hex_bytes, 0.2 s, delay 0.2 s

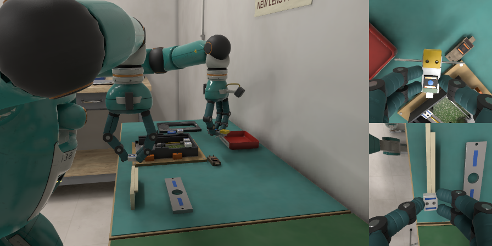R -109 216 571, 0 100 -1, 98 0 18, 14, tips 0 -16 145, 12 16 146, -12 15 147. L 93 241 841, 0 100 0, -59 0 -81, 19, tips 0 19 145, 12 -17 146, -12 -18 146. Base. Camera 324, 0 26 97, 100 0 0

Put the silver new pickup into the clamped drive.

800800800800800800FFF8008008008008008008008008007A081A8047E67FF63AF7B800800800800800800800800800800800800
